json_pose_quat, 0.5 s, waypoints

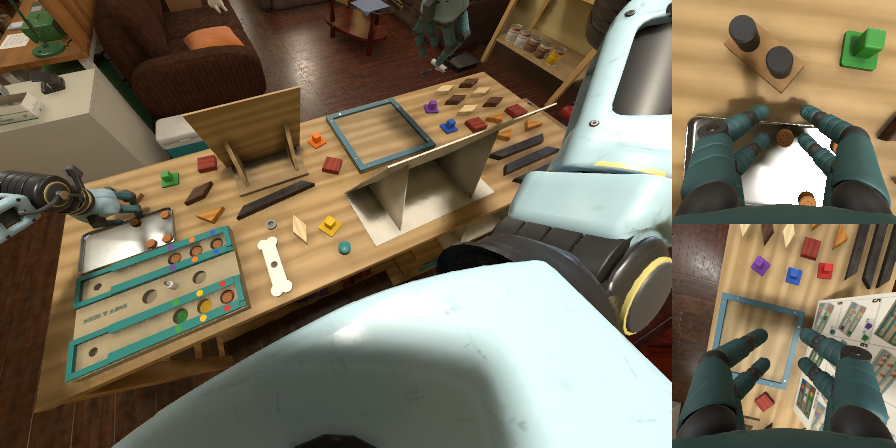R 544 -531 292, 6 -34 -94, -98 -17 0, 32, tips 19 -24 131, 19 24 131, -19 24 131, -19 -24 131. L 659 321 45, 43 0 -90, 0 -100 0, 32, tips 19 24 131, 19 -24 131, -19 -24 132, -19 24 131. Base. Camera 113 -31 558, 42 -23 -88, -47 -88 0
{"right": {"position": [0.544, -0.531, 0.292], "rotation": [0.111, 0.754, -0.633, 0.135], "gripper": 0.032, "thumb": [0.019, -0.024, 0.131], "index": [0.019, 0.024, 0.131], "middle": [-0.019, 0.024, 0.131], "ring": [-0.019, -0.024, 0.131]}, "left": {"position": [0.659, 0.321, 0.045], "rotation": [0.002, -0.976, -0.001, -0.219], "gripper": 0.032, "thumb": [0.019, 0.024, 0.131], "index": [0.019, -0.024, 0.131], "middle": [-0.019, -0.024, 0.132], "ring": [-0.019, 0.024, 0.131]}, "base": [0.000, 0.000, 0.000]}

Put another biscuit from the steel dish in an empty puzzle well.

{"right": {"position": [0.544, -0.531, 0.291], "gripper": 0.033, "thumb": [0.019, -0.025, 0.131]}, "left": {"position": [0.658, 0.320, 0.025], "thumb": [0.019, 0.024, 0.132], "ring": [-0.019, 0.025, 0.131]}}
